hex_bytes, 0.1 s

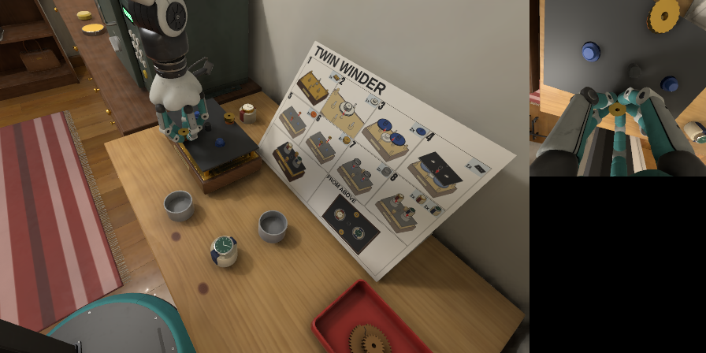R -164 410 484, -1 100 0, 4 0 -100, 19, tips 0 -16 146, 14 -5 144, 13 11 146, -7 18 146, -17 -6 146. Camera 505, 4 76 65, 100 -5 0

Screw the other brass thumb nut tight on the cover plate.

7FF800800800800800F9180080080080D7FD8087F980F8088008008008037F37F9
